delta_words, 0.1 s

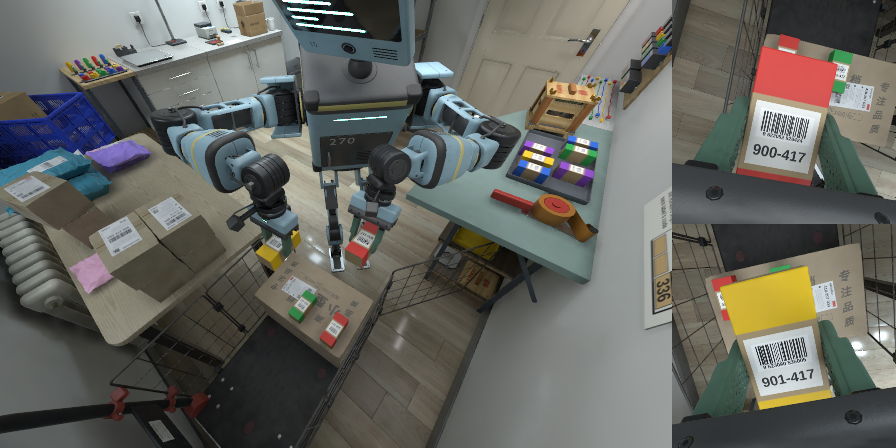R -157 502 343, -7 99 -12, -84 0 54, 51. L 61 498 348, -22 92 -33, -83 0 56, 51. Base. Camera 1490, -1 77 64, 100 2 0

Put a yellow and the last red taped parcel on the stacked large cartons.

R right 1 up 1 tipaway 0 close 4 L right 1 up 1 tipaway 0 close 3 B501493490
